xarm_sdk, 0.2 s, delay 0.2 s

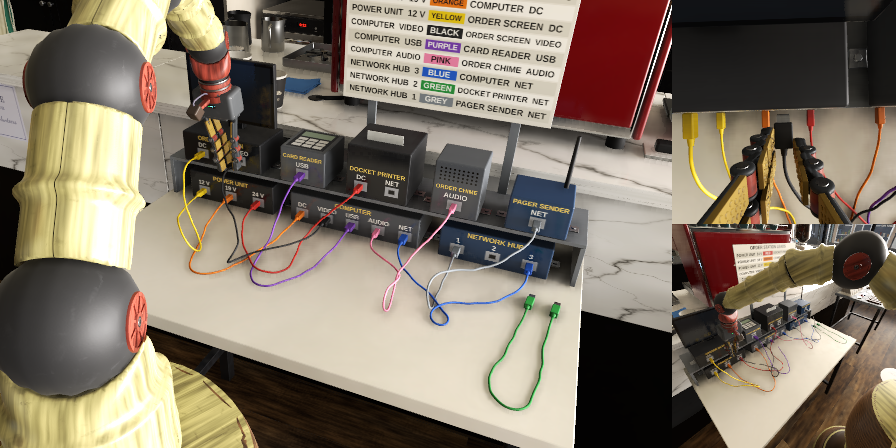R 594 562 145, 17 7 -98, 40 -92 0, 19. Base. Camera -83 -434 682, 62 60 -51, 71 -70 3
arm.set_servo_cartesian([594.2, 562.2, 145.2, 179.8, -10.8, 23.7])
arm.set_gripper_position(121)
base.move(0.0, 0.0, 0.0)

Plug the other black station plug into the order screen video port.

arm.set_servo_cartesian([604.1, 566.7, 145.8, 179.8, -10.8, 23.7])
arm.set_gripper_position(0)
